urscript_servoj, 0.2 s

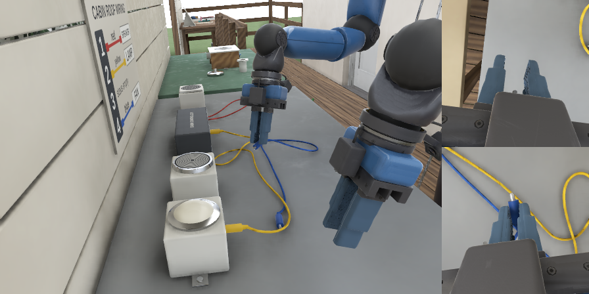R joints -29 6 95 9 -82 -25, 467 38 72, 20 29 -94, 82 -58 0, 11. L joints 37 -2 108 12 -90 -35, 429 422 98, 34 0 -94, 1 -100 0, 26. Torso joints 803. Base. Camera 590 772 383, -4 -91 -40, -99 8 -8
servoj([-0.5059, 0.0977, 1.6556, 0.1554, -1.4325, -0.4445]) # right
rq_move(225) # right
servoj([0.6448, -0.0292, 1.8888, 0.2025, -1.5773, -0.6041]) # left
rq_move(184) # left
set_torso([0.803])
set_base([0.000, 0.000, 0.0000])

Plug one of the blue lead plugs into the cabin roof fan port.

servoj([-0.3945, 0.0472, 1.7355, 0.1513, -1.4635, -0.4385]) # right
rq_move(254) # right
servoj([0.6445, -0.0291, 1.8885, 0.2016, -1.5770, -0.6038]) # left
set_base([0.000, 0.000, -0.0001])
